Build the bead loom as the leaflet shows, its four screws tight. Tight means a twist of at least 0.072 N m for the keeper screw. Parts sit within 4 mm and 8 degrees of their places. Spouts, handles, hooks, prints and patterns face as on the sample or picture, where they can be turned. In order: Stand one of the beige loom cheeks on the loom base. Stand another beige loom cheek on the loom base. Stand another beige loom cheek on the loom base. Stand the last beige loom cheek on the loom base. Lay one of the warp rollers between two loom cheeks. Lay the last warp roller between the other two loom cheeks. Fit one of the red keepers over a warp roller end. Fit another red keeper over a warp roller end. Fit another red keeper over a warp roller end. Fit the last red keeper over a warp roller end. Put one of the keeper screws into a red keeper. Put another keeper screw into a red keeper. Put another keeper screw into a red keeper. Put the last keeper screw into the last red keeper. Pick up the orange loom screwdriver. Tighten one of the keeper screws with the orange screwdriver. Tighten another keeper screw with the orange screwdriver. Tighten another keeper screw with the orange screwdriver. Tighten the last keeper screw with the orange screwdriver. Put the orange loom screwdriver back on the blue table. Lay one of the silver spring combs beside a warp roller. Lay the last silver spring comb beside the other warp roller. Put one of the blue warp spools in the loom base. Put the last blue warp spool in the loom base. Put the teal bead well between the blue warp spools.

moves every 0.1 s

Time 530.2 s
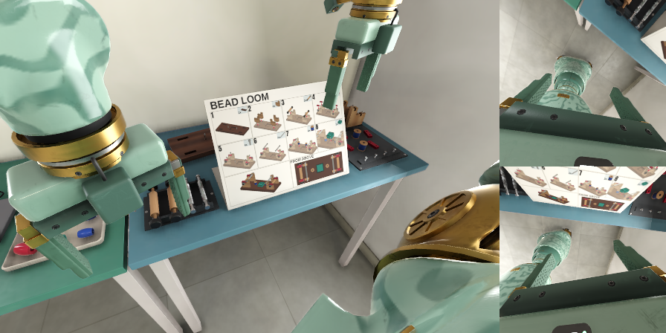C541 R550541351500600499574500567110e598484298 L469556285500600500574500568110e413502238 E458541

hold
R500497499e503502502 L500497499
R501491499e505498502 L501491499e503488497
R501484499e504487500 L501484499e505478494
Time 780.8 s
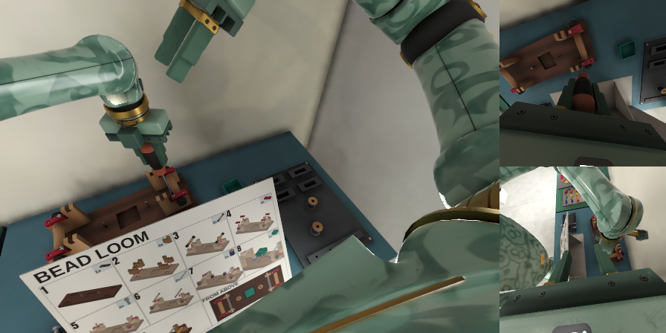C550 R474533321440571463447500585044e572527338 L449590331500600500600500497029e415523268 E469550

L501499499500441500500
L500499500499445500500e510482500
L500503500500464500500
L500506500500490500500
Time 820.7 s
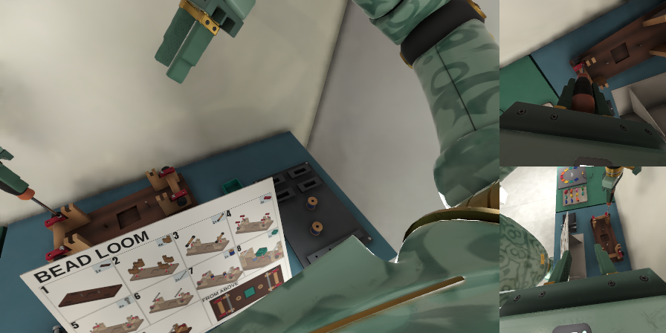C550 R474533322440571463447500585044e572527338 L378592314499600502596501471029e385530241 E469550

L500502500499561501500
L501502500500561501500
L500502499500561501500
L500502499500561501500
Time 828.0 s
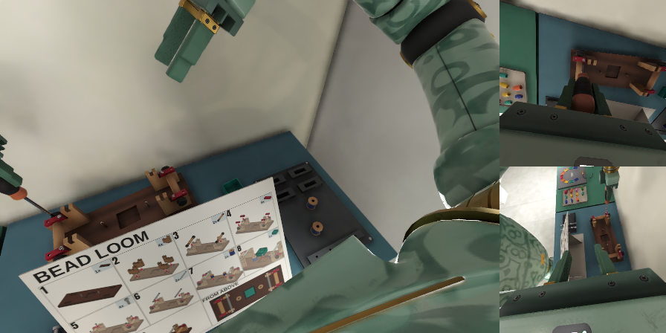C550 R474532321440571463447500585044e572527338 L380586311498600502586501551029e384522238 E469550

L511493481500447499500
L512495482499444499500
L512496482499444499500
L512498482500444499500
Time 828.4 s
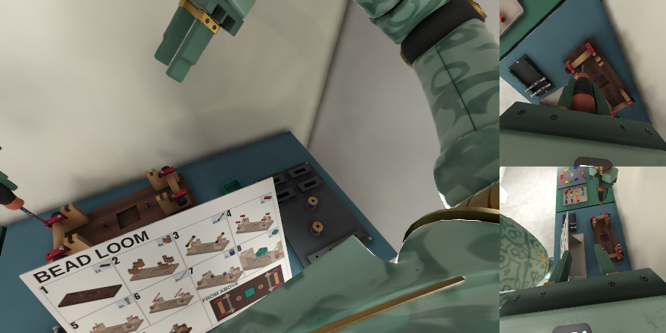C550 R474532321440571463447500585044e572527338 L385584303498600500525500597029e383515232 E469550

L512500481501445499500
L511502481500451499500e501482489
L510504483500459499500
L508507488500473500500
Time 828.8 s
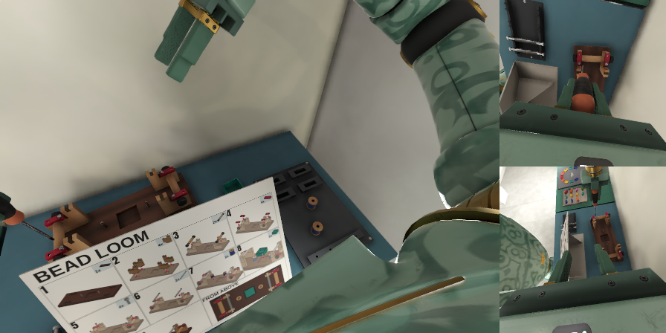C550 R474532321440571463447500585044e572527338 L390585296500600501456499590029e383508227 E469550

L506509492500486500500
L503506496
hold
L500499499500500500500
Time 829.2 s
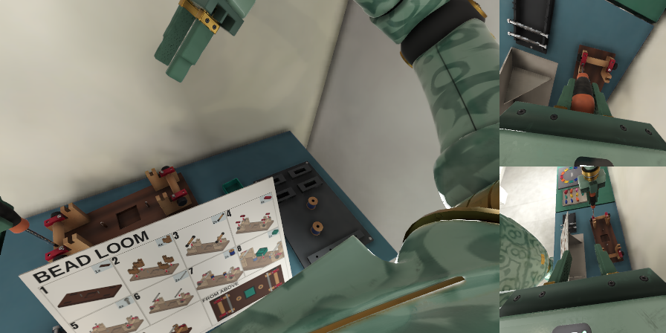C550 R474532321440571463447500585044e572527338 L391588294500600501445499584029e383508226 E469550

hold
L500500500
L500503500
L500505500
L500505499
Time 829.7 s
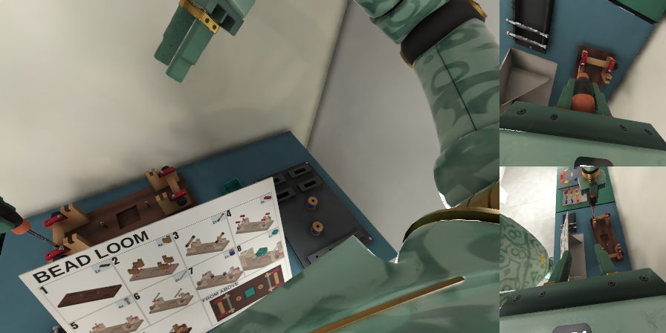C550 R474532321440571463447500585044e572527338 L391589294500600501445499584029e382508227 E469550

L500505499
L501505499
L501504500500503500500
L500503499500519500500e498504501
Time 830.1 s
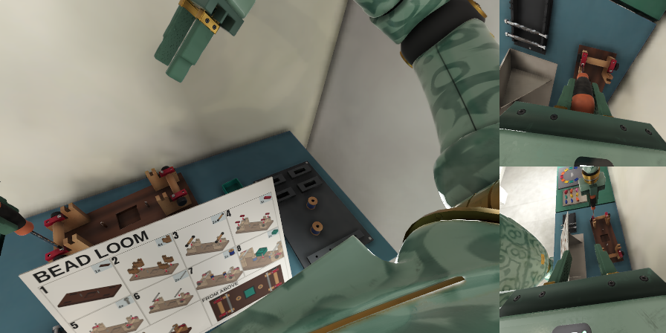C550 R474532321440571463447500585044e572527338 L391591294500600501449499586029e382509227 E469550

L499503500500537500500
L499503500500546500500
L500504499500548500500
L499503500500548500500
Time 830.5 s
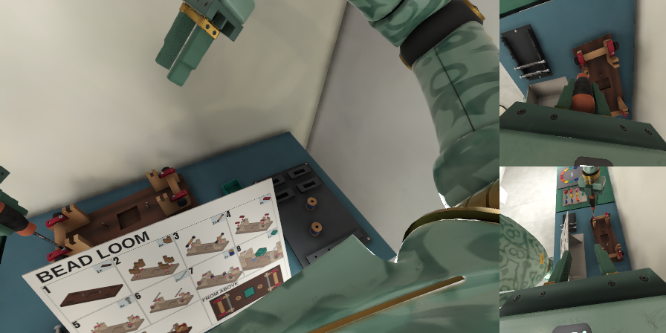C550 R474534322440571463447500585044e572528338 L391592295500600501502499600029e380515226 E469550

L499502500500545500500
L500502500500529500500
L500502499
hold
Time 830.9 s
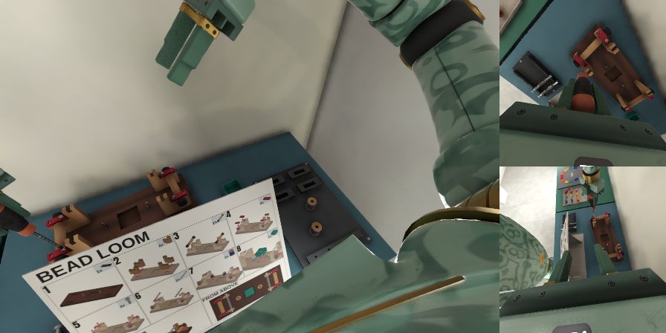C550 R474534322440571463447500585044e572528338 L391592295500600500543500590029e379518226 E469550

hold
L499502500500525500500
L499503500500549500500
L499503500500559500500
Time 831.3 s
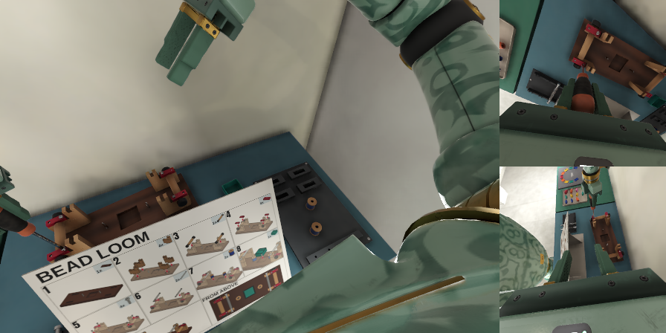C550 R474534322440571463447500585044e572528338 L391592295500600500577500563029e378520225 E469550

L500503500500559500500
L500503500500560500500e498510498
L500503500500560500500
L499503500500560500500
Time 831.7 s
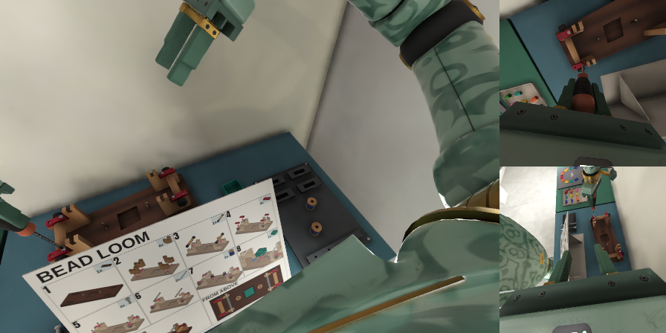C550 R474534322440571463447500585044e572528338 L391592295500600500599500484029e377525225 E469550

L499503499500560500500
L499503499501560499500
L500503500500560500500
L500503500500560500500
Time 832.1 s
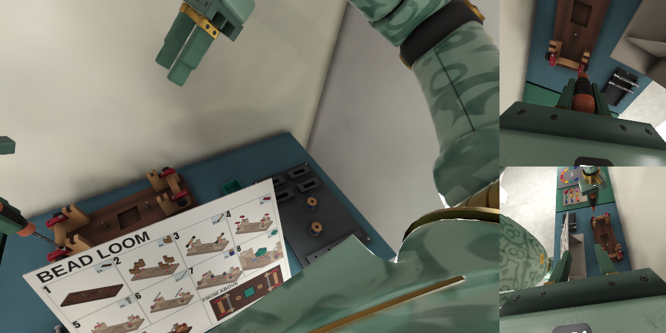C550 R474534322440571463447500585044e572528338 L391593295500600500552500415029e377530224 E469550

L500503500500560500500
L500503499500560500500
L500503499501560500500
L500503499500560500500
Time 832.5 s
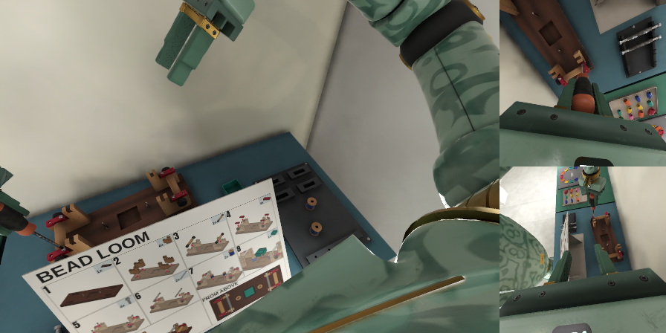C550 R474534322440571463447500585044e572528338 L391593294500600501470501405029e377535223 E469550

L500503500500560500500e500508499
L500503500500561500500
L500502499500561500500
L500502499500560500500
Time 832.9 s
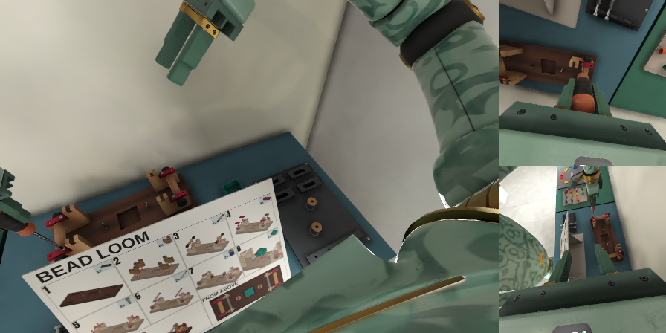C550 R474534322440571463447500585044e572528338 L391592294500600500408500461029e377539223 E469550

L500502499500560500500
L500502500500560500500
L500502500500556500500
L499502500500536500500
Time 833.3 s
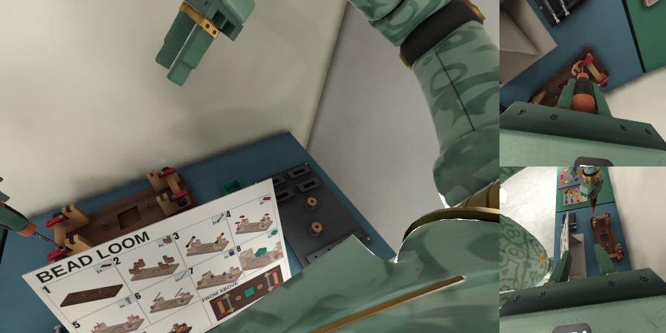C550 R474534322440571463447500585044e572528338 L391593294500600500408500539029e377544223 E469550

L500502499500515500500
hold
hold
L500499500
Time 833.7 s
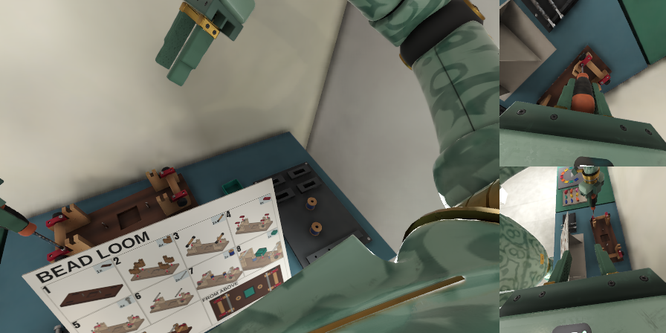C550 R474534322440571463447500585044e572528338 L391593294500600501410500544029e377544223 E469550

L499496500500496500500
L500495500500476500500
L500496500500454500500
L501498500500443500500
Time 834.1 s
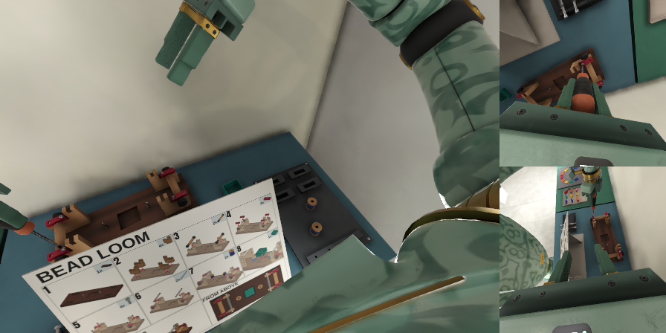C550 R474534322440571463447500585044e572528338 L391591294500600500400500502029e377542223 E469550

L500499500500441500500
L500499500500441500500
L500499499500441500500
L500499499500441500500
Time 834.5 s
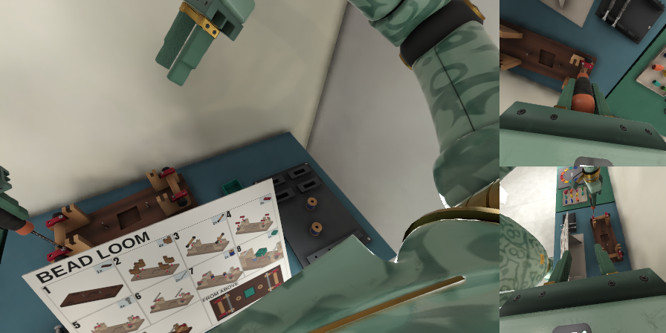C550 R474534322440571463447500585044e572528338 L391591294500600501432500426029e377537223 E469550

L500499500500441500500
L500499500500441500500
L501499500499440500500e501485502
L501499499499440500500
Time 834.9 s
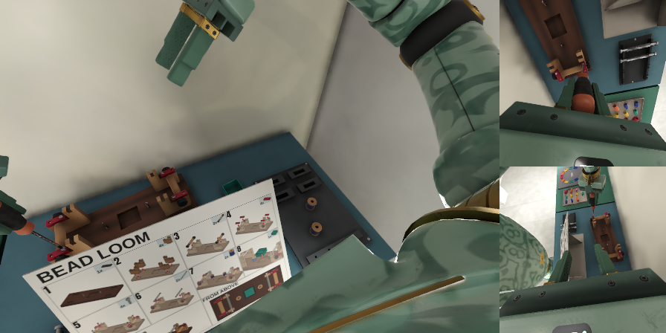C550 R474534322440571463447500585044e572528338 L391592294500600500501500400029e377533223 E469550

L500499500500441500500
L500500499500441500500
L500499499500441500500
L500499499500440500500
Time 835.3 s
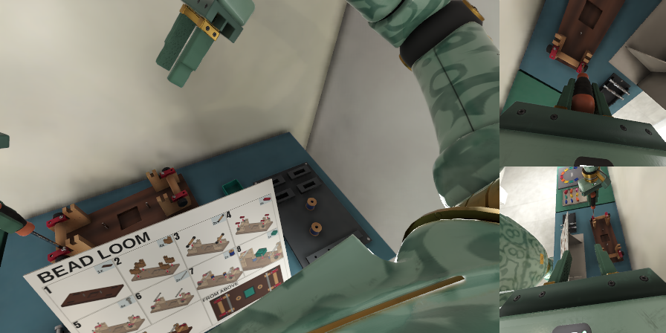C550 R474534322440571463447500585044e572528338 L390592294500600500576500435029e377528223 E469550

L501499500500440500500
L501499500500441500500e502485502
L500499499499441500500
L500499499499441500500
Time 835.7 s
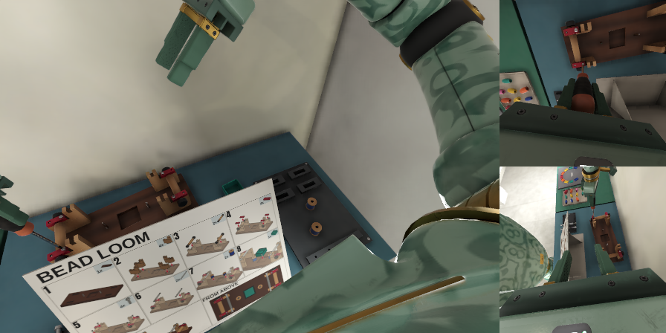C550 R474534322440571463447500585044e572528338 L390591294500600500597500525029e378522224 E469550

L500499500500440500500
L501499500500440500500
L501500499500445500500
L501503499500465500500
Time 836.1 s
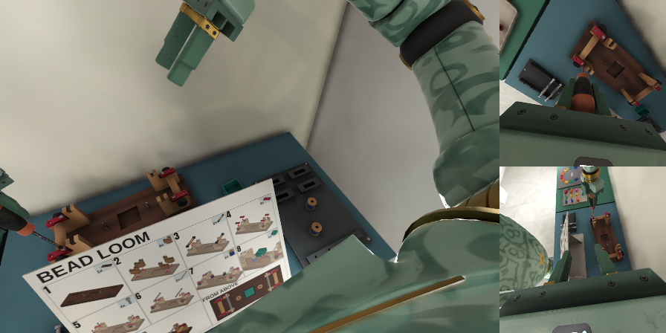C550 R474534322440571463447500585044e572528338 L391592294500600500549499587029e379518225 E469550

L500506499500490500500
L500505500500521500500
L500503500500545500500e498508499
L500503500501558500500
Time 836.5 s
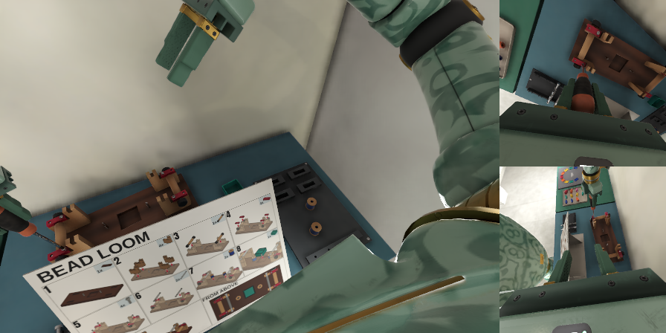C550 R474534322440571463447500585044e572528338 L391593295500600500577500564029e379519226 E469550

L500503499501560500500
L500503499501561500500
L499503500500561500500
L499503500500561499500
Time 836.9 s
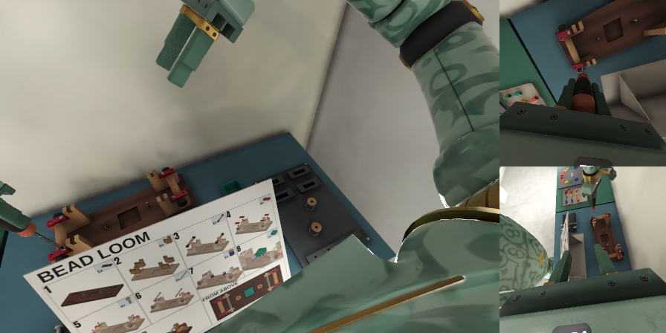C550 R474534322440571463447500585044e572528338 L391593295500600500599500483029e377525224 E469550

L500503500500560499500
L500503500501561500500
L500503500501561500500
L500503500501561500500
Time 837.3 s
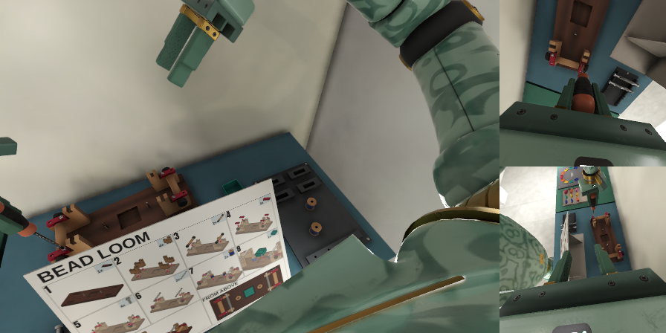C550 R474534322440571463447500585044e572528338 L391593295500600500552500415029e377530224 E469550

L500503500500561500500
L500503500500561499500e499510497
L500503499501560499500
L500503499501560499500
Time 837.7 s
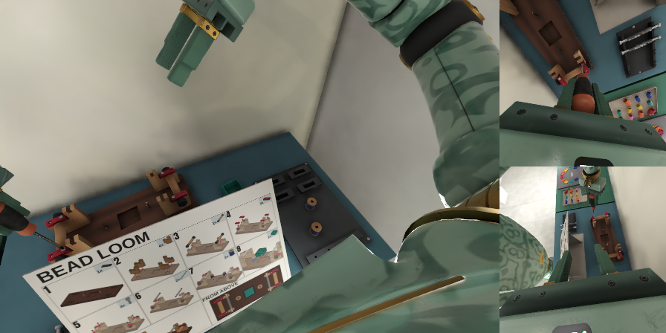C550 R474534322440571463447500585044e572528338 L391593295500600500470500405029e377534223 E469550

L500503499501561500500
L500503499500561500500
L500503499500561500500
L500503499500561500500
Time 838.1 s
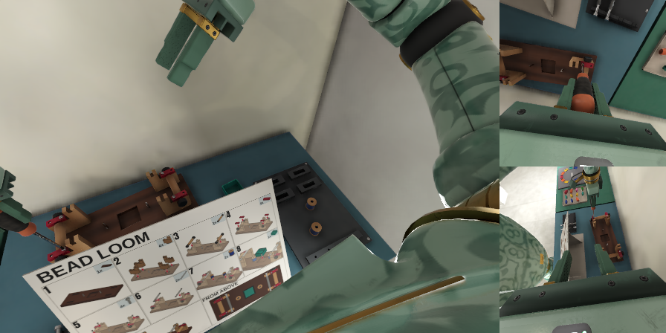C550 R474534322440571463447500585044e572528338 L391593294500600500408500460029e377539223 E469550

L500503499500561499500
L500503499500561499500
L500503499500557499500
L500503499500537500500
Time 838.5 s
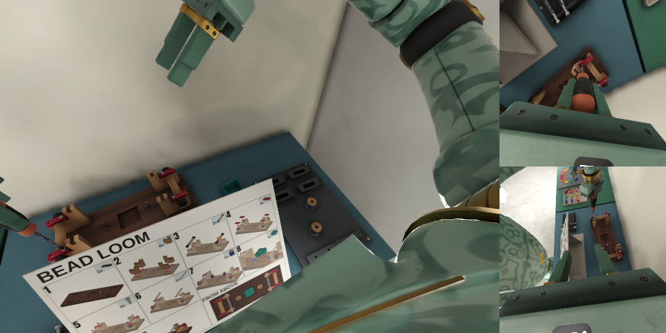C550 R474534322440571463447500585044e572528338 L391593294500600500408500539029e377544223 E469550

L500503499500515500500
hold
hold
L499499500
L499496500500497499500
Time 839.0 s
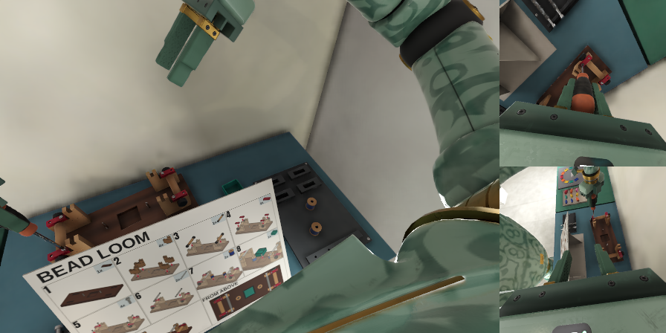C550 R474534322440571463447500585044e572528338 L391593294500600500410500544029e377544223 E469550

L499495500500477500500
L500496499500454500500
L501498499500443500500e498484500
L500499499500441500500
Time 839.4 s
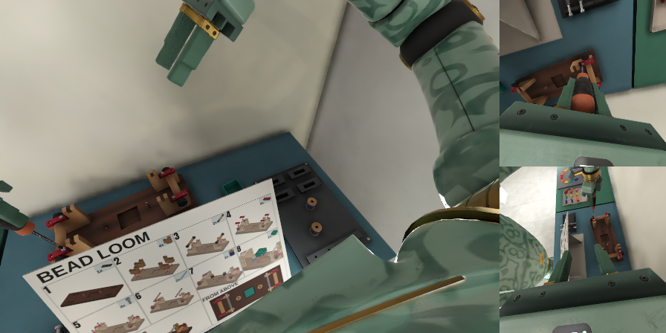C550 R474534322440571463447500585044e572528338 L391592294501600501400501492029e377540223 E469550

L500499500500441500500
L500499500499441500500
L500499500499440500500
L500499500500440500500
